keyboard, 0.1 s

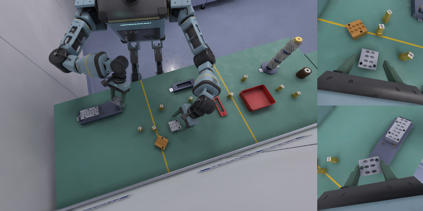R -266 743 348, -25 84 -49, -88 1 47, 55. L 60 799 225, -57 80 -18, -31 -1 95, 78. Base. Camera 1647, -5 92 38, 100 5 0

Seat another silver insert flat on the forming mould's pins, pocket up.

R> a12 f2 s3 e6 x10
